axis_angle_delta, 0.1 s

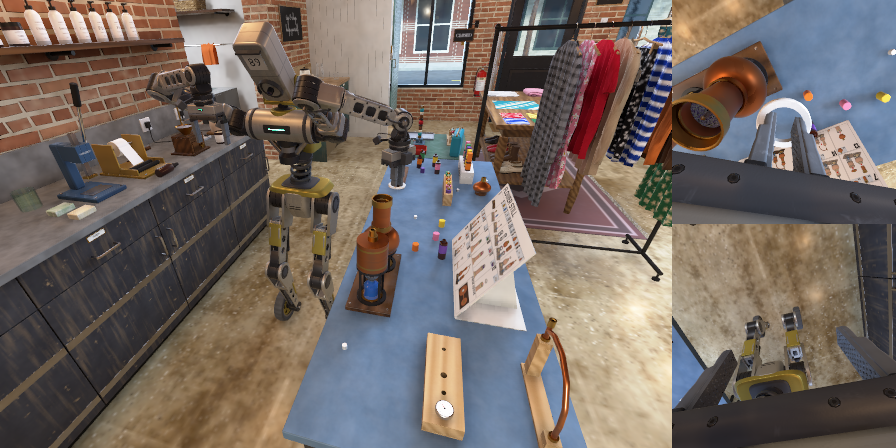R 315 -134 436, 0 0 -100, 0 -100 0, 110. L 187 491 295, 0 0 -100, -84 54 0, 18. Base. Camera 1204 679 751, -79 -33 -51, -36 93 -4

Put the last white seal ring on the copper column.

right position: 0.0 0.0 0.0
left position: 4.3 -0.1 2.4; rotation: -0.02 -0.03 1.00 5.5; gripper: 2.0
